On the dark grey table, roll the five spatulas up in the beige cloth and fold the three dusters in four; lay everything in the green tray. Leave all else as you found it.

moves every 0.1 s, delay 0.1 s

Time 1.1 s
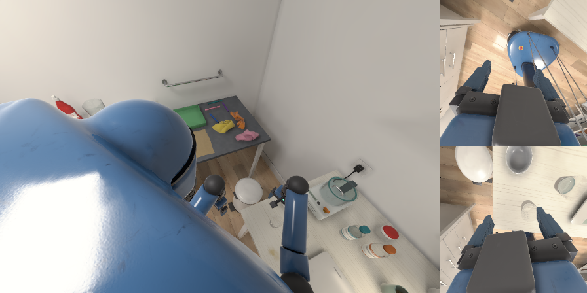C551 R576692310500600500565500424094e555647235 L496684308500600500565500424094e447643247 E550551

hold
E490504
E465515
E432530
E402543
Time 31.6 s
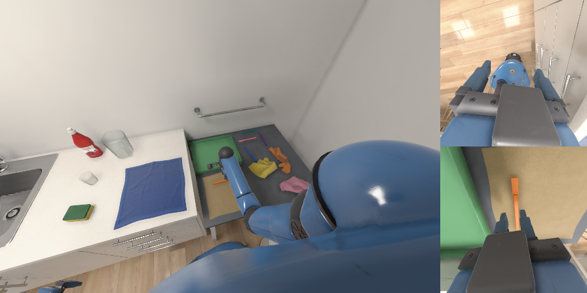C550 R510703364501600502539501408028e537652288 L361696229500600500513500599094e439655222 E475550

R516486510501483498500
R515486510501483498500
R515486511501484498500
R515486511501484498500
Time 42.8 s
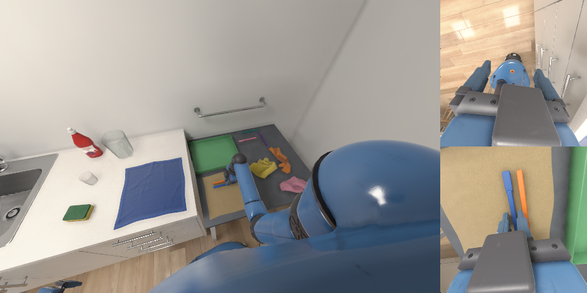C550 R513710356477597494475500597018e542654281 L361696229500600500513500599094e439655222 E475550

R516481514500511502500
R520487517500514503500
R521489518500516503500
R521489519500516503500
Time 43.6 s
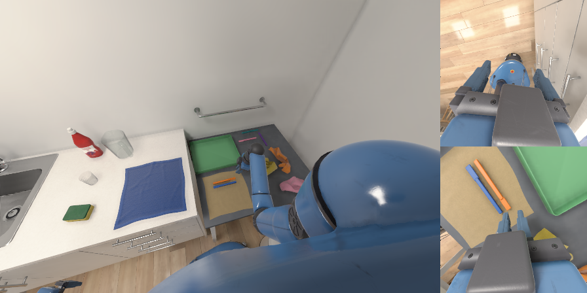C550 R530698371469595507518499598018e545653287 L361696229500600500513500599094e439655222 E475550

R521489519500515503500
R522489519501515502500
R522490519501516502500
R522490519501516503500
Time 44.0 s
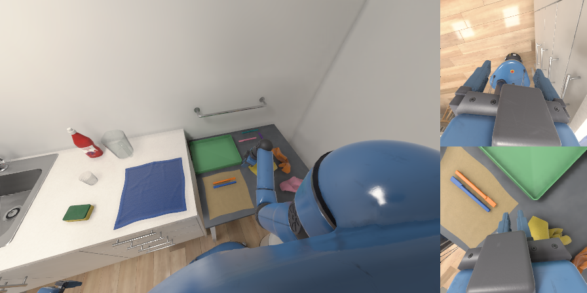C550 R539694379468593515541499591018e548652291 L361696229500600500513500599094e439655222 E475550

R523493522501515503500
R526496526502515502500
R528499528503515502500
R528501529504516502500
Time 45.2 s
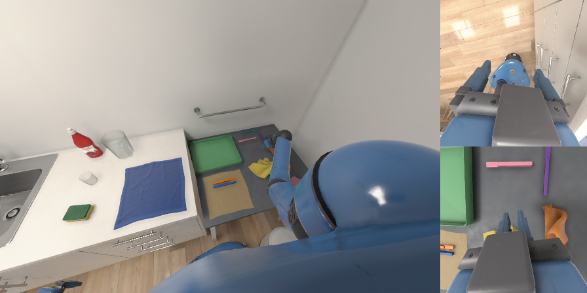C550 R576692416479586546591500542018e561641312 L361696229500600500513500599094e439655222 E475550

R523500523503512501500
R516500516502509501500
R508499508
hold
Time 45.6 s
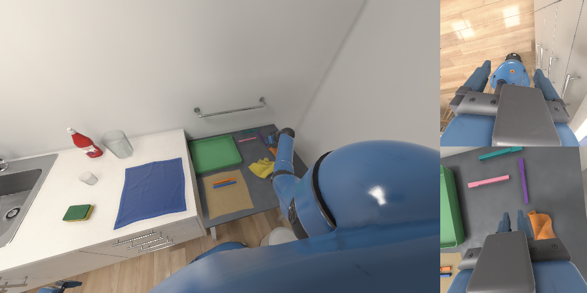C550 R585692425485584552596501526018e565635319 L361696229500600500513500599094e439655222 E475550

R500499500
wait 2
L500501500
Re500504500 L500503500e500503500
R500499500e500507499 L500506500e500507500
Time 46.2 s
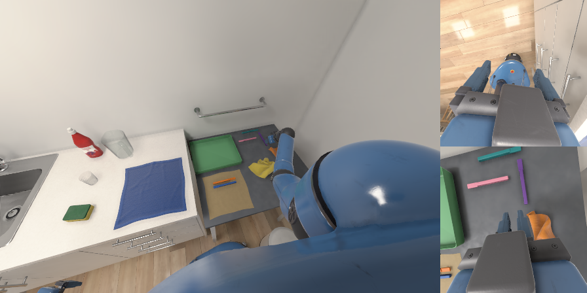C550 R585692425485584552596500526018e565635320 L361696229500600500513500599094e439655222 E475550

Re500510499 L500508500e500509500
Re500511499 L500509500e500510500
Re500513499 L500511500e500512500
Re500514500 L500514500e500514500
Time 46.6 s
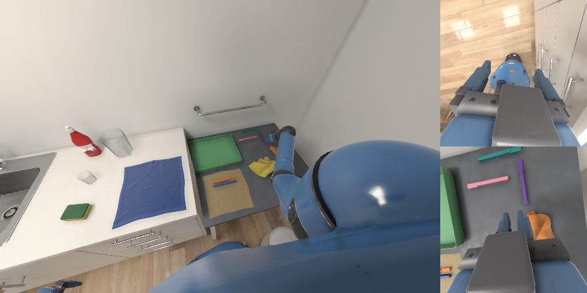C550 R585688425485584553596500527018e565635320 L361696229500600500513500599094e439655222 E475550

Re500516500 L500516500e500516500
R500499500e500518500 L500517500e500518500
Re500519501 L500518500e500519500
Re501519501 L500519500e500520500
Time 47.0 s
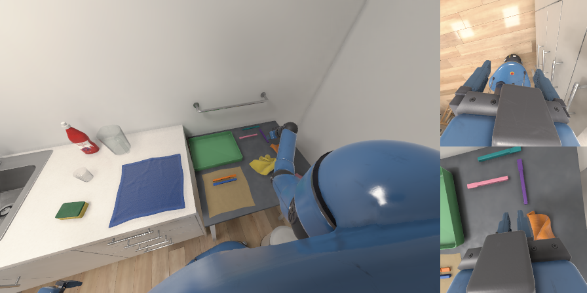C550 R585682425485584552596500527018e565635319 L361696229500600500513500599094e439655222 E475550

Re501519502 L500520499e500520500
Re501518502 L500521499e500520500
Re501517503 L500521500e500520500
Re501517503 L500521500e500520500
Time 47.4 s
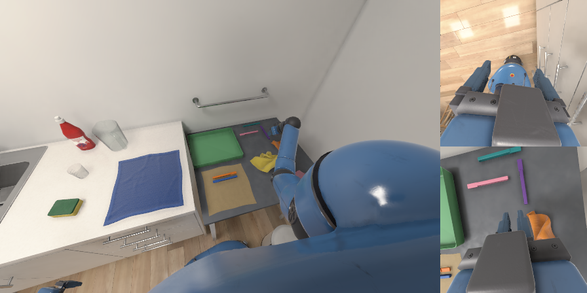C550 R585672425485584552596500526018e565635320 L361696228500600500513500599094e439655222 E475550

Re501517503 L500521500e501520500
Re501517504 L500521500e501520500
Re502517504 L500521500e500520500
Re502516504 L500519500e500520500
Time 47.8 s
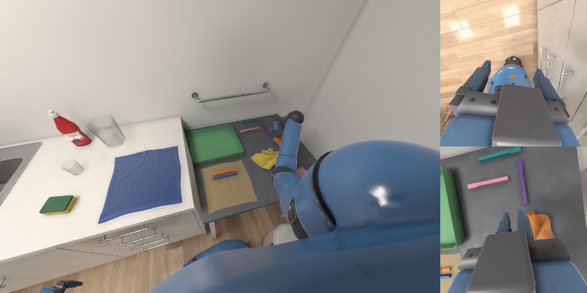C550 R585664425485584552596500526018e566633322 L361697229500600500513500599094e439655222 E475550

Re502516505 L500518500e500520500
Re502516505 L500516500e499520500
Re502514504 L500515500e499518500
R500500500e501511504 L500513500e500515500
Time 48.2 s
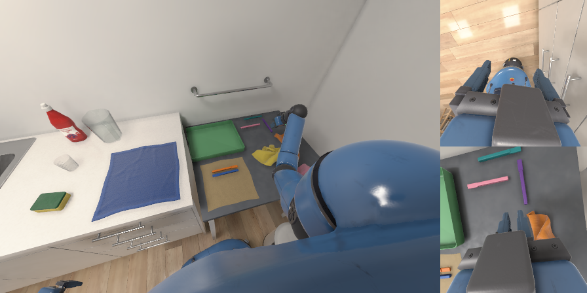C550 R585654425485584552596500526018e567631324 L361696229500600500513500599094e439655222 E475550

Re501509503 L500511500e500512500
Re501507502 L500509500e500509500
L500507500e500507500
R500501500 L500505500e500505500
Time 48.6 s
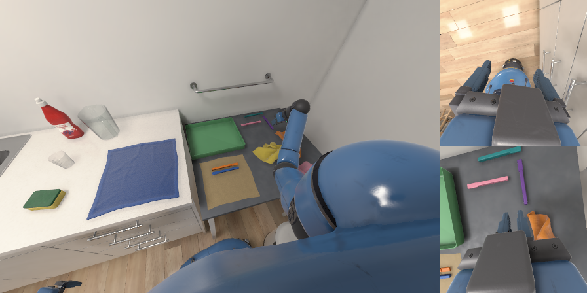C550 R585649425485584553596500527018e567630325 L361696229500600500513500599094e439655222 E475550

L500503499
hold
hold
R501501501500500500510
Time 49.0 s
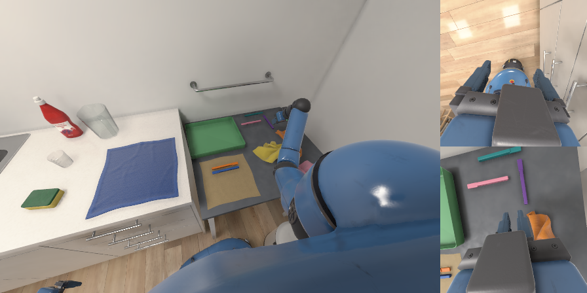C550 R585648425485584552596500527018e567630325 L361696228500600500513500599094e439655222 E475550

R502503506
R503506513
R504511521
R506515527
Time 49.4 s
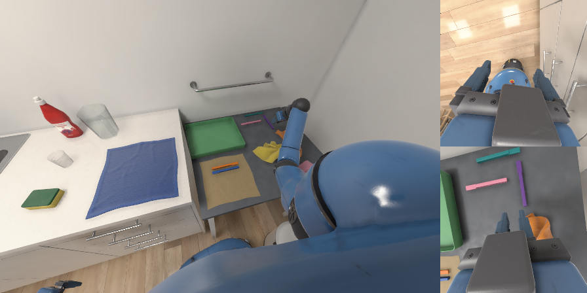C550 R586649428485584552596500527028e568628327 L361696229500600500513500599094e439655222 E475550

R507515529
R507514528
R505511523501501499500
R504508516 L500500500
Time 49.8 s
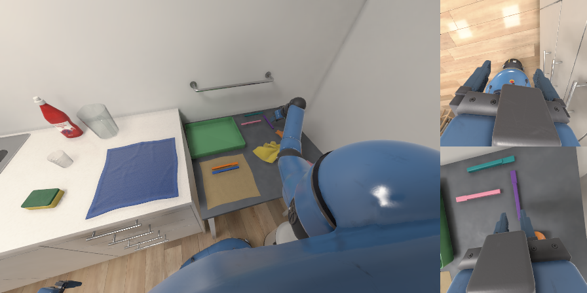C550 R589656440485584552596501527028e570618335 L361696228500600500513500599094e439655222 E475550

R502504508
R501501502500500500500
hold
hold
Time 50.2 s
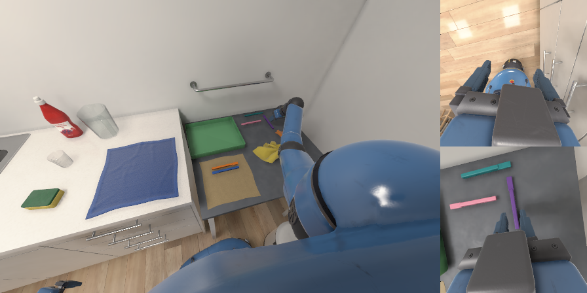C550 R590658445486584553597500526028e571613338 L361696228500600500513500599094e439655222 E475550

R500504501
R499509503
R498513505
R498516505
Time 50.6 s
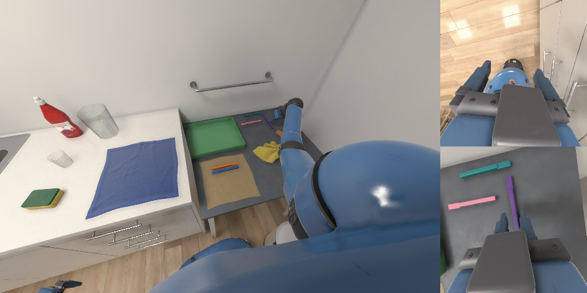C550 R590660445486584553597500526028e571612339 L361696229500600500513500599094e439655222 E475550

R499518504
R499517504
R499514502
R500510501
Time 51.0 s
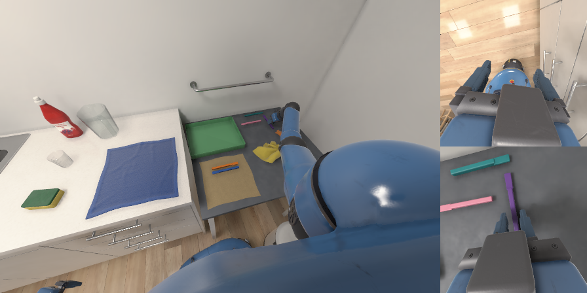C550 R589668447486584553597500526028e571608341 L361696229500600500513500599094e439655222 E475550

hold
R500501500
hold
hold
R500500500500500500496
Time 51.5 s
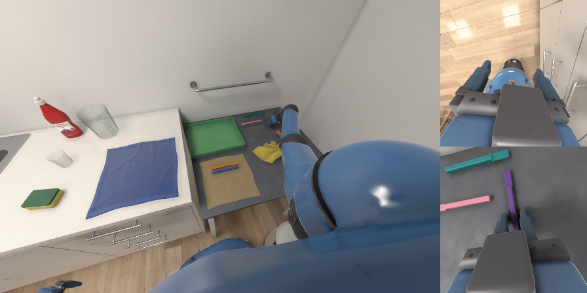C550 R589671448486584553597500526028e571607342 L361696229500600500513500599094e439655222 E475550

hold
hold
R501499500500500500496
hold
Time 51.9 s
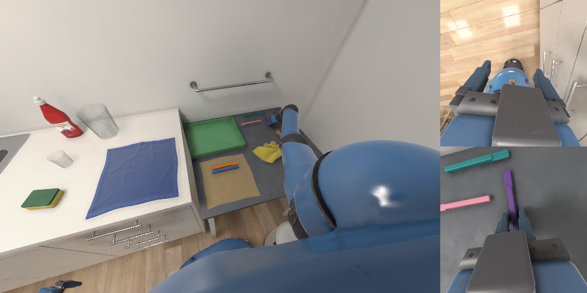C550 R589671448486584553597500526020e571606342 L361696229500600500513500599094e439655222 E475550

R500499500500500500496
hold
R500500500500500500496
hold
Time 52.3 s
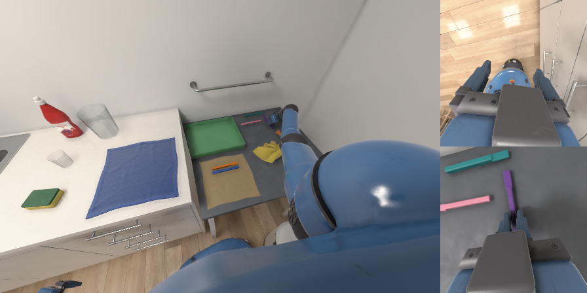C550 R589671448486584553597500526012e571606343 L361696229500600500513500599094e439655222 E475550

R500500500500500500497
hold
R500500499500500500497
hold
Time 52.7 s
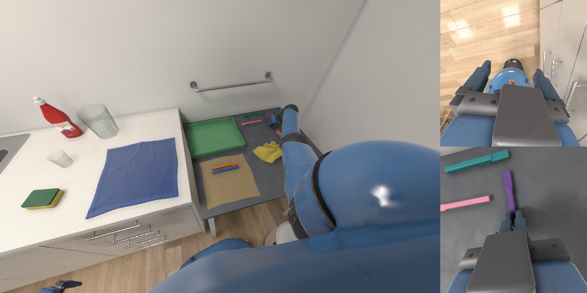C550 R589671448486584553597500526011e571606343 L361696229500600500513500599094e439655222 E475550

hold
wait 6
R500498500 L500498500
R500492500e500492500 L500492500e500493500
R500484500e500482501 L500485500e500484500
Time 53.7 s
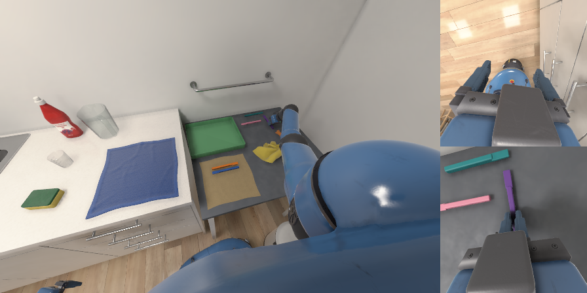C550 R589670447486584553597500526011e571607342 L361696229500600500513500599094e439655222 E475550

R500477500e500479500 L500478500e500479500
R500473499e500482499 L500474500e499479500
R500475500e500482499 L500475500e499479500
R500479500e500480500 L500479500e500480500
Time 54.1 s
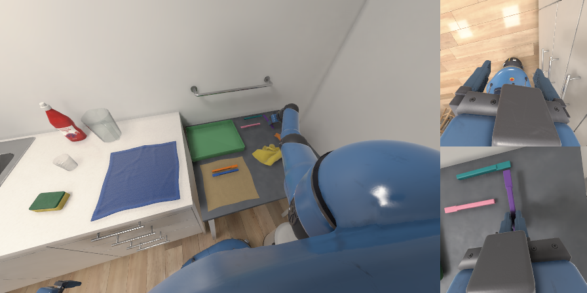C550 R589669448486584553597500526011e571607342 L361695229500600500513500599094e438655222 E475550

R500480500e500480500 L500480500e500480500
R500481500e500480500 L500481500e500480500
R500481499e500481500 L500481499e500480500
R500480499e500480500 L500481499e500480500
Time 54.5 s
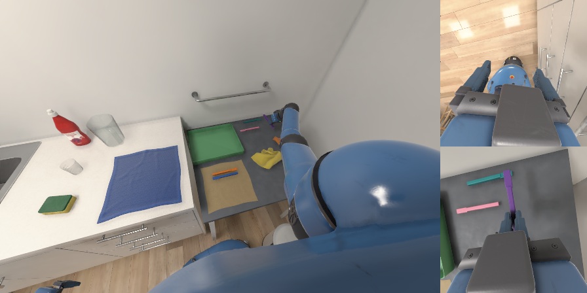C550 R589669448486584553597500526011e571607342 L361694229500600500513500599094e438655222 E475550

R500482500e500478501 L500482500e501480500
R500488500e501478502 L500488500e502481500
R500494500 L500495500
L500499500
